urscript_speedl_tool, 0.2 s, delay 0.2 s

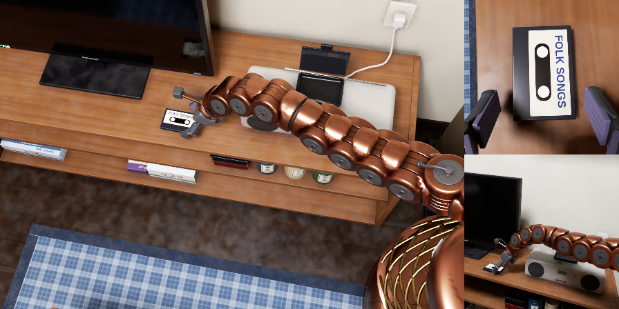R -190 1303 664, -54 83 13, 23 0 97, 80. Camera 1329, -5 92 39, 100 5 0

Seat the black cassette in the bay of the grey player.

speedl(in_tool([-0.001, 0.005, -0.001, 0.00, 0.00, 0.00]), a=5)
rq_move(43)
